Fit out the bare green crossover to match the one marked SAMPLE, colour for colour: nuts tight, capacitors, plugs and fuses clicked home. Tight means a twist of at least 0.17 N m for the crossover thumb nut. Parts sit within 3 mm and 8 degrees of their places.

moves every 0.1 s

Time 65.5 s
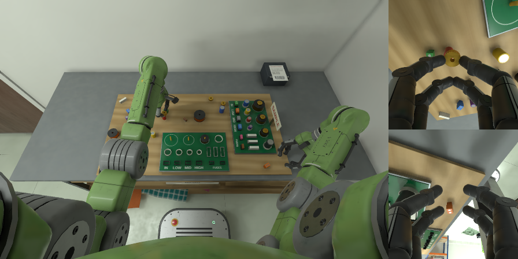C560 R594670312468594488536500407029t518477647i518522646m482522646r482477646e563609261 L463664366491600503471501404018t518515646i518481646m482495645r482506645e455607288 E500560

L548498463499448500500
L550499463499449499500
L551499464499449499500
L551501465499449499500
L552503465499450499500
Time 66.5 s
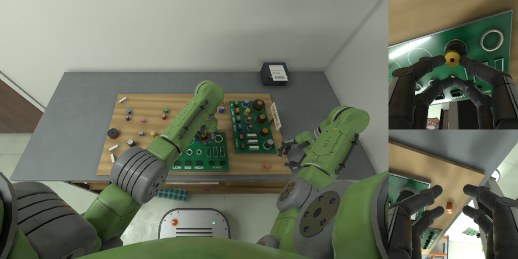C560 R593670312468594488536500407029t518477647i518522646m482522646r482477646e563610261 L510668335497600491596500473018t518515646i518481646m482495645r482506645e469596276 E500560

hold
hold
hold
hold
L499499498
L499499497e499503498
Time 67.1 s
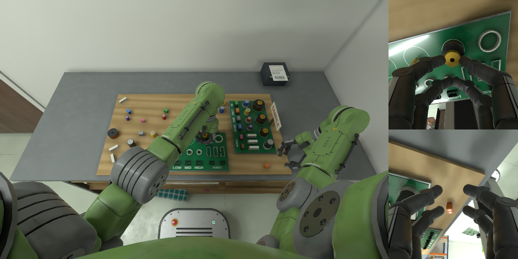C560 R594670312468594488536500407029t518477647i518522646m482522646r482477646e563610261 L510668334498600491597500474018t518515646i518481646m482495645r482506645e470596275 E500560

Re500500501 L499500498e499507498
Re500498501 L499501499e500507499
L500502499
L500503499
L499504499
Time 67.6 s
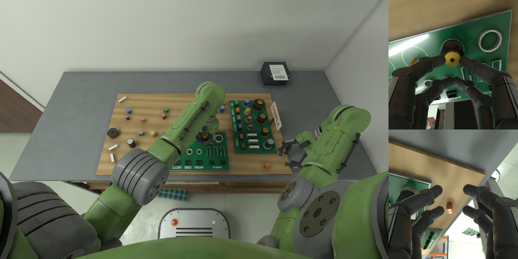C560 R594669312468594488536500407029t518477647i518522646m482522646r482477646e563608261 L510669334498600491597500474018t518515646i518481646m482495645r482506645e470598275 E500560

L498503499501504500500
L496501500501524500500
L493500502500546500500
L492500504500556500500
L493500506500558500500
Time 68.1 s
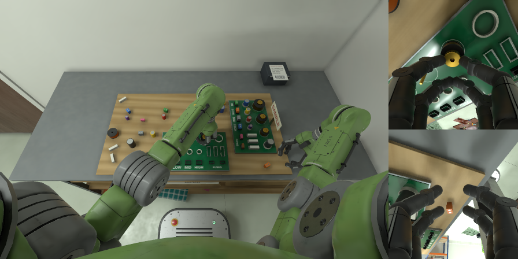C560 R594669312468594488536500407029t518477647i518522646m482522646r482477646e563608261 L508670335493600494567500426018t518515646i518481646m482495645r482506645e469601275 E500560

L495499507500558500500
L497499507500558500500
L499499507500558499500
L501499507500558499500
L503499507500557500500
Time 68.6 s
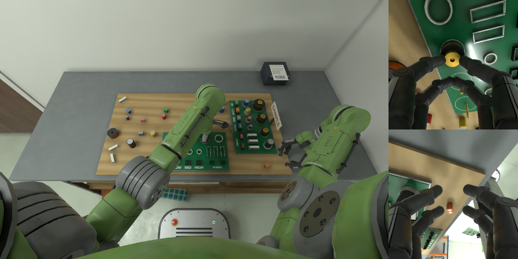C560 R594669312468594488536500407029t518477647i518522646m482522646r482477646e563608261 L507670340492600502464499407018t518515646i518481646m482495645r482506645e469607274 E500560

L504499506501558500500
L506499504500558500500
L507499503500558500500
L507499501500558500500
L508499499500558499500
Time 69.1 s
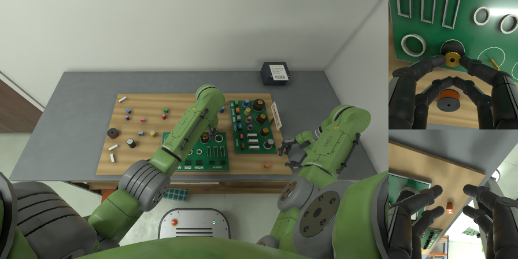C560 R594669312468594488536500407029t518477647i518522646m482522646r482477646e563608261 L510670343498600509401499490018t518515646i518482646m482495645r482506645e469612273 E500560

L508499497500558500500
L507499496500558500500
L506499494500558500500
L505499493500558500500
L503499492500557500500
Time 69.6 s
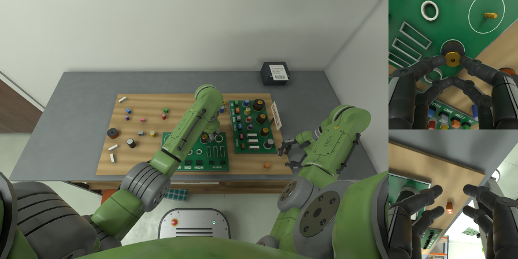C560 R594669312468594488536500407029t518477647i518522646m482522646r482477646e563608261 L515670341507600505445499584018t518516646i518482646m482495645r482506645e468616273 E500560

L502499490499558500500
L500499490500558500500
L498499490500558500500
L496499491500557500500
L495499492500557500500
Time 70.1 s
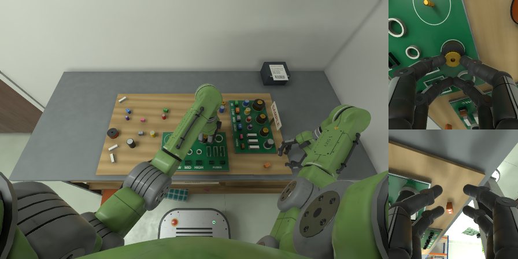C560 R593669312468594488536500407029t518477647i518522646m482522646r482477646e563608261 L515670336508600496550499587018t518516646i518482646m482495645r482506645e469618274 E500560

L493499493500558500500
L493499494500554500500
R499499499 L495499497500533500500
L498499499500511500500
L499499499500502500500
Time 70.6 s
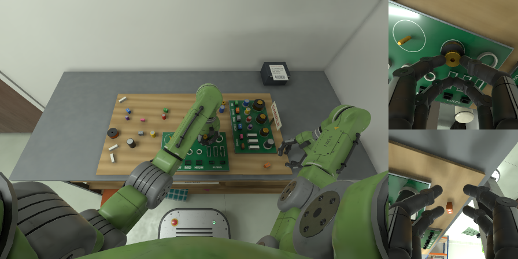C560 R594669312468594488536500407029t518477647i518522646m482522646r482477646e563608261 L513670334503600492595499531018t518516646i518482646m482495645r482506645e469620275 E500560

hold
hold
L498499500500499500500t500491497i500513495m500511495r500490495
L498499500500498500500t500497499i500505499m500504499r500496499
Lt500501500i500499500m500499500r500501500
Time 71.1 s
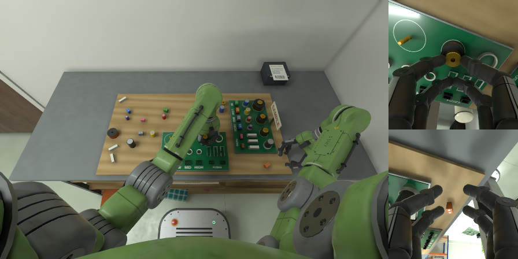C560 R593669312468594488536500407029t518477647i518522646m482522646r482477646e563608261 L513670334503600491595500532019t518517647i518482647m482494646r482506646e469620275 E500560

L499499500500495500500m500499500r500501500
L501500501501475500500t500501500i500498500m500498500r500502500
L504500503501454500500t500502500i500498500m500498500r500502500
L505500504500445500500t500505500i500494500m500493500r500507500
L504500505500444500500t500507499i500493500m500486500r500513500
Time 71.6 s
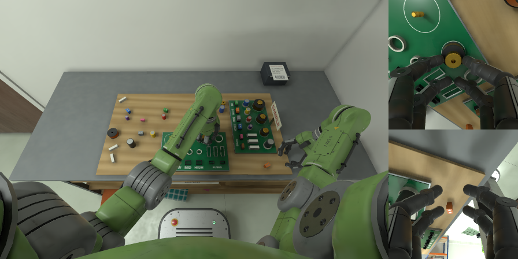C560 R594669312468594488536500407029t518477647i518522646m482522646r482477646e563608261 L515670336507600496553500585029t518522647i518477647m482489646r482511646e469618275 E500560

L502499505500444500500t500504500i500495500r500513501
L501499506500444500500t501500500i500499500m500491501
L499500507500444501500i500502500
L498500507500444501500i500503500m500498500
L496499506500444500500r500501500
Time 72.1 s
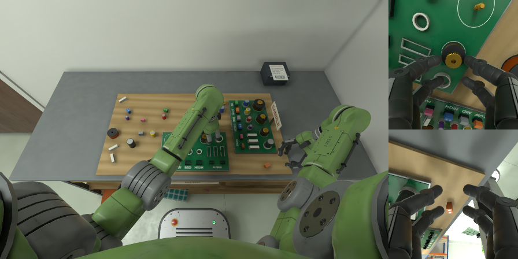C560 R594669312468594488536500407029t518477647i518522646m482522646r482477646e563608261 L515670340506600503451500587032t519523647i518476647m482478647r482522647e469615274 E500560

L494499505500444500500m500499500
L493499504500444500500i500501500
L493500503500444500500
L492500501500444500500
L491500500500444500500
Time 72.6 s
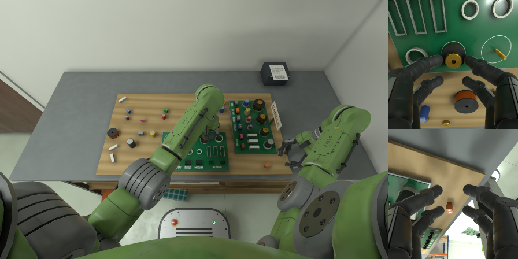C560 R594669312468594488536500407029t518477647i518522646m482522646r482477646e563608261 L511670343500600507400500499030t519523647i518477647m482477647r482523647e469611274 E500560

L491499498500444500500
L492499496500444500500e501494501
L493499494500443500500e501495501
L494500493500443500500
L495500493500444500500
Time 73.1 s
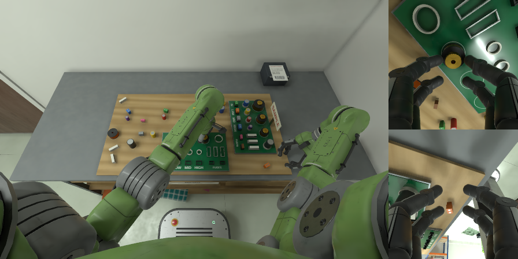C560 R594669312468594488536500407029t518477647i518522646m482522646r482477646e563609261 L507671340494600503453500412030t519523647i518477647m482477647r482523647e469607274 E500560

L496500492500444500500e500495501
Re500501500 L498499492500444500500e500496501
L500499491500444500500e500500501
L501499492500444500500e500500501
L503500492500444500500e500501501
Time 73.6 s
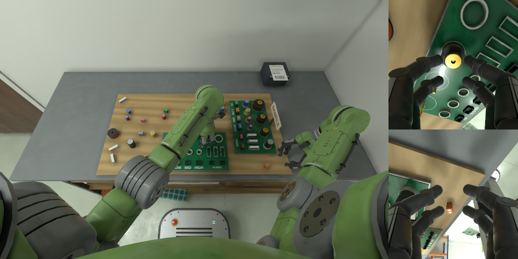C560 R594669312468594488536500407029t518477647i518522646m482522646r482477646e563609261 L507671336494600496555500416030t519523647i518477647m482477647r482523647e469606274 E500560

L505499493500444500500e500501501
L505500494500443500500
L506500496500443500500e500496501
L506500497500447500500
L504499498500467500500
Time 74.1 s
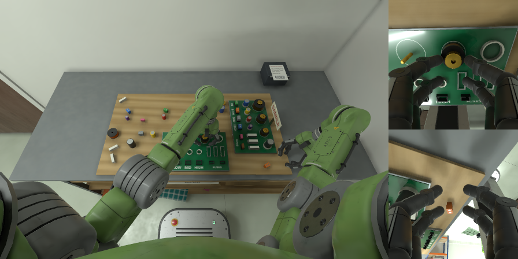C560 R594669312468594488536500407029t518477647i518522646m482522646r482477646e563609261 L511671334500600493600500501030t519523647i518477647m482477647r482523647e469604274 E500560

hold
hold
hold
L499500500t500494500i500505500m500505500r500495500
L499500500500501500500
L499500500500502500500i500505500m500505500r500495500
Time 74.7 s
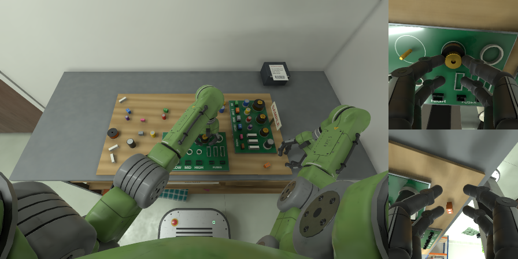C560 R594669312468594488536500407029t518477647i518522646m482522646r482477646e563609261 L511671334500600493600500504023t519519647i518480647m482481647r482519647e469603274 E500560

L499499499500506500500t500496498i500505498m500505498r500495498
L496499499500525499500t500491496i500513495m500512495r500488495
L493500501500546499500t500486494i500520492m500518492r500483492
L492499502501555500500i500520492r500485494
L493499504501556500500i500520492
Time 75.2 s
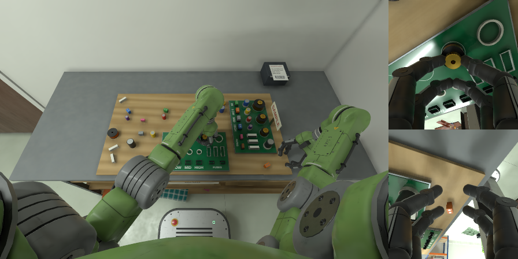C560 R594669312468594488536500407029t518477647i518522646m482522646r482477646e563609261 L509671335496600494580500440019t519517646i518482646m482494641r482506641e469606274 E500560

Re500499500 L494499505500557500500t499489496i500518494m500504499r500496499e501513501
L495499506500557500500t499490496i500515494m500502499r500498499
L497499507500557500500t500491497i500514495m500501500r500499500
L499499507500557500500t500492497i500512496m500500501r500501500
L500499507500557500500t500493498i500511497m500499501r500501501
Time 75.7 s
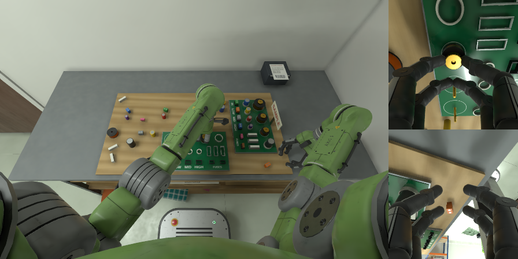C560 R594668312468594488536500407029t518477647i518522646m482522646r482477646e563607261 L507670339493600501484500401020t518517646i518482646m482493643r482507642e469611274 E500560

L502499507500557500500i500509497m500498501r500502501
L504499506500557500500t500494498i500508497m500497501r500503501
L505499505500557499500t500495498i500506498m500496501r500504501
L506499504500557499500t500496498i500504498m500495501r500505501
L507499502501557500500r500503501
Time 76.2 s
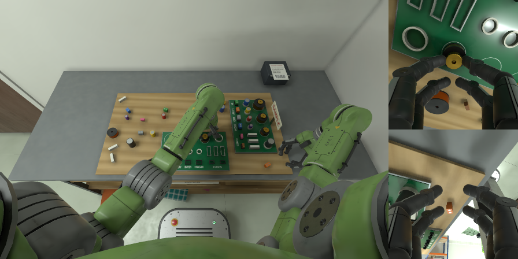C560 R594668312468594488536500407029t518477647i518522646m482522646r482477646e563607261 L510670343497600506405500468021t518519647i518482646m482488644r482512644e469615275 E500560

L507499500501557500500t500493497i500508497m500502499r500499500
L507499499500557500500t500488496i500514495m500509497r500491497
L507499497500556500500t500482493i500523491m500517493r500483493
L507499496500556500500t500482492i499524489m500516492r500484492
L506499494500557500500t500483493i499522491m500510495r500490495
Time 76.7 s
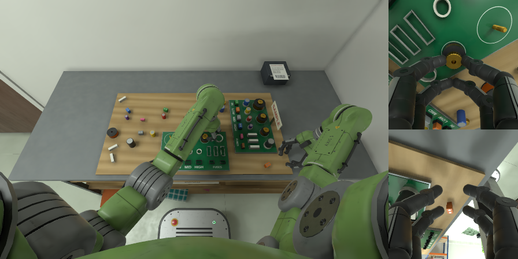C560 R594668312468594488536500407029t518477647i518522646m482522646r482477646e563607261 L514670342504600505427499568018t519517646i518483646m482494642r482506642e470619275 E500560

L504499493500557500500t500488496i499515495m500504499r500496499
L503499492500557500500t500495499i499505499m500494503r500506503
L501499491500557500500t500496499i499504499m500493503r500507503
L499499491500557500500t500496499i499504499m500493502r500507502
L498500491499557500500t500496499i499503499m500495502r500505502
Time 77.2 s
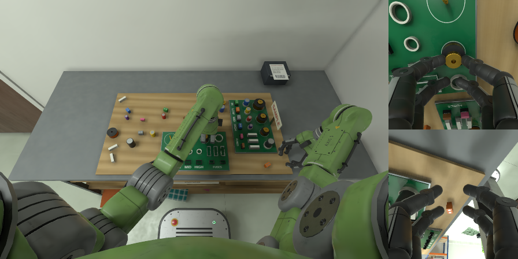C560 R594668312468594488536500407029t518477647i518522646m482522646r482477646e563607261 L515670337507600499526499596021t519518647i518482647m482488645r482512645e469622275 E500560

L496500492499556500500t500497499i499503499m500496501r500504501
L494500493500556500500t500496499i499504499m500499501r500501501
L493500494500557500500i499505499
L493500495500553500500t500495498i499506498m500502499r500498499
L495500497500533500500i499506498r500499499
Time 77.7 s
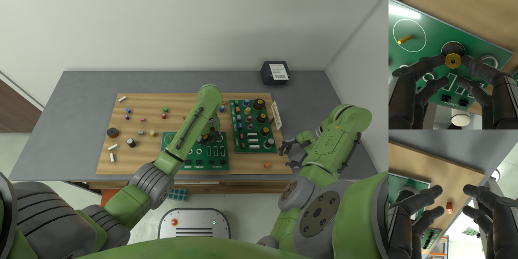C560 R594668312468594488536500407029t518477647i518522646m482522646r482477646e563607261 L513670334502600494595500530021t519517647i518481646m482486645r482514645e470624276 E500560

Lt499497499i499505499m500500499
Li499505499r500501500
L499500499500500499500t500494498i499509497m500502499r500497499
Lt500493498i499510497m500505499r500496499
Li499511497r500495499
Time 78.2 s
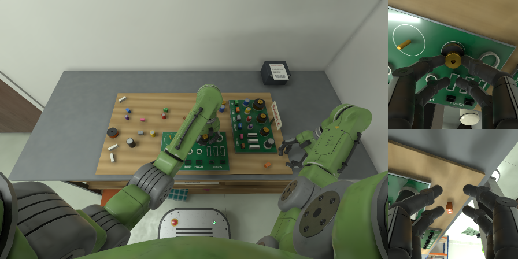C560 R594668312468594488536500407029t518477647i518522646m482522646r482477646e563607261 L512670334502600493597500526020t519517647i518481646m482489644r482511644e470624275 E500560

Lt500494498i499508498m500502499r500498499
L499499499500499500500t500498499i500503499m500498500r500501500
L500498499500495500500t500501500i500499500m500496501r500503501
L503498501500476500500t500502500i500498500m500495501r500504501
L505499503500455500500t500502500i500498500m500496501r500505501
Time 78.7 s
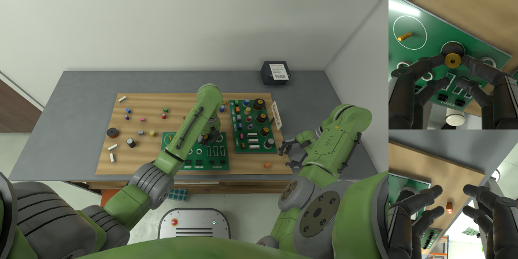C560 R594668312468594488536500407029t518477647i518522646m482522646r482477646e563607261 L513670335503600494587500550023t519519647i518480646m482487644r482512644e470624275 E500560

L505499504500446500500t500503500i500498500m500496500
L504499505500444500500t500504500i500496500m500496500r500505500
L503499506500444500500i500497500m500496501r500505501
L501499506501445500500i500499500m500495501r500505501
L499499507501445500500m500495501r500505501
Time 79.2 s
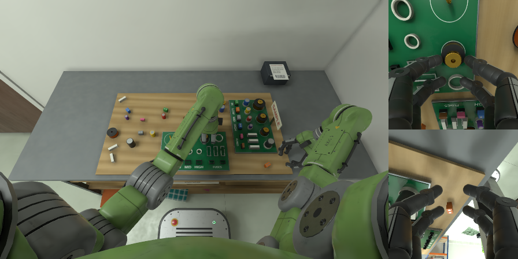C560 R594668312468594488536500407029t518477647i518522646m482522646r482477646e563607261 L516670339507600500500500600031t519523647i518476647m482481645r482519646e470620275 E500560

L498500507500444500500m500496501r500504501
L497499506500444500500
L495499505501444500500m500498501
L494499504501444500500e499498499
L493500503500444499500
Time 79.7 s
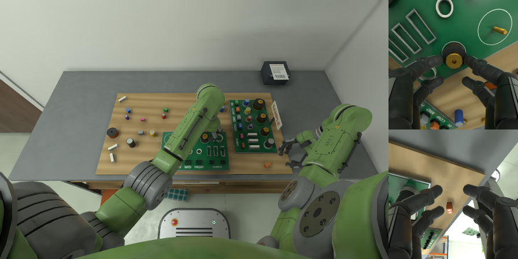C560 R594667312468594488536500407029t518477647i518522646m482522646r482477646e563607261 L513669342503600506412499548031t519523647i518477646m482477646r482522646e469617274 E500560

L492499502500444499500
L491499501500445500500
L491499499500445500500
L491500497500444500500
L492500495500444500500
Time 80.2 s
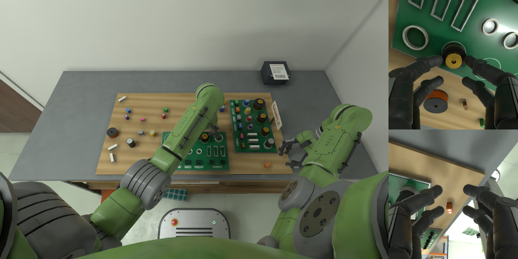C560 R594667312468594488536500407029t518477647i518522646m482522646r482477646e563607261 L509670342496600506415500447031t519523647i518477646m482477646r482522646e469613274 E500560

L493499494500444500500
L495499493500444500500
L496499492500444500500
L497499491500444500500e500492501
L499500491500444500500e500494501
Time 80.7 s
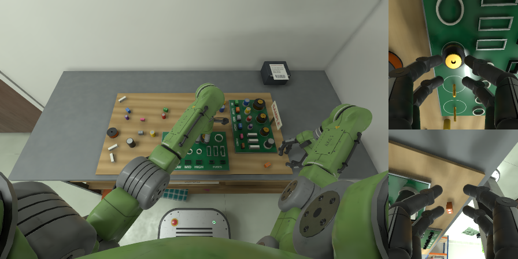C560 R594668312468594488536500407029t518477647i518522646m482522646r482477646e563607261 L507670338493600500506500400031t519523647i518477646m482477646r482522646e469608274 E500560

L501500492500444500500
L502499492500444500500
L504499493500444500500e500496501
L505499494500444500500e500502500
L506499495500444500500e500501500
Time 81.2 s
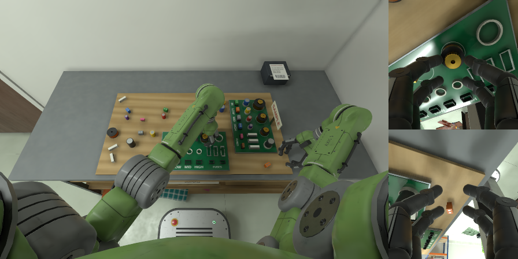C560 R594668312468594488536500407029t518477647i518522646m482522646r482477646e563607261 L509670335497600494590500456031t519523647i518477646m482477646r482522646e469605274 E500560

L506499497500448500500e500498500
L504500498500468499500e500497500
L501500498500489499500
L499500499500498500500
hold
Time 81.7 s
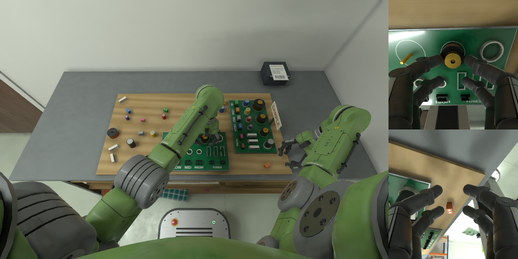C560 R594668312468594488536500407029t518477647i518522646m482522646r482477646e563608261 L511671334500600493600500495031t519523647i518477646m482477646r482522646e469605274 E500560

L499499499
Lt500496500i500503500m500503500r500498500
L499499499500501500500t500494500i500505500m500505500r500496500
L499500499500502500500r500496500
Lt500498500i500501500m500501500r500499500
L498500499500505500500t500493497i500510497m500510497r500490497
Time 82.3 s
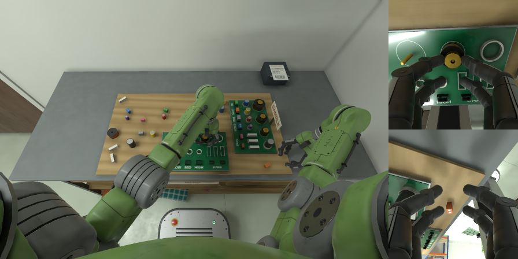C560 R594668312468594488536500407029t518477647i518522646m482522646r482477646e563608261 L511671334500600493600500493023t519518647i518480647m482481646r482519646e469605274 E500560

L495500499500525500500t500486494i500520492m500518492r500482492
L493500501500545500500t500484493i500523490m500521491r500479491
L492499503500554500500t499486495i500520492m500512495r500488495
L493499504500556499500i500518494m500505499r500495499
L494499505500556499500t499489496i500515495m500503500r500497500
